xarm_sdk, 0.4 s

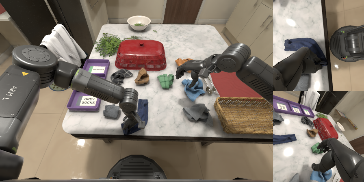R 464 -232 207, 0 0 -100, 82 57 0, 57, tips 15 11 124, 21 82 125, 4 83 125, -13 83 122, -27 85 109. L 296 54 32, -31 54 -78, -39 68 62, 0, tips 14 -39 126, 20 -54 127, 4 -51 125, -12 -49 122, -28 -51 109. Base. Head 0 52. Camera 78 -2 643, 60 0 -80, 0 -100 0
right.set_servo_cartesian([463.7, -232.4, 206.9, 180.0, 0.0, 125.0])
right.set_gripper_position(500)
right.move_thumb(14.6, 10.8, 124.4)
right.move_index(21.3, 81.8, 125.4)
right.move_middle(4.1, 82.8, 125.2)
right.move_ring(-12.5, 82.9, 121.6)
right.move_little(-27.4, 84.6, 109.2)
left.set_servo_cartesian([295.8, 53.6, 32.0, 141.7, -0.2, -150.1])
left.set_gripper_position(0)
left.move_thumb(13.6, -39.1, 125.6)
left.move_index(20.3, -53.7, 126.6)
left.move_middle(3.6, -51.1, 125.4)
left.move_ring(-12.5, -48.9, 121.7)
left.move_little(-27.8, -50.8, 109.2)
base.move(0.0, 0.0, 0.0)
head.move(0.0, 51.9)

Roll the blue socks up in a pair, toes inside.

right.set_servo_cartesian([463.6, -232.2, 207.0, 180.0, 0.0, 125.0])
right.set_gripper_position(497)
right.move_thumb(14.6, 10.9, 124.4)
right.move_index(21.2, 81.9, 125.4)
right.move_middle(4.1, 83.0, 125.3)
right.move_ring(-12.5, 83.0, 121.6)
right.move_little(-27.8, 84.3, 109.1)
left.set_servo_cartesian([298.9, 47.7, 27.0, 153.1, -0.4, -150.2])
left.set_gripper_position(68)
left.move_thumb(15.7, -35.8, 124.1)
left.move_index(21.3, -58.2, 124.9)
left.move_middle(4.1, -58.0, 125.3)
left.move_ring(-12.5, -57.0, 121.7)
left.move_little(-27.9, -59.5, 109.2)
base.move(-0.2, 0.2, 0.0)
head.move(-0.1, 51.8)
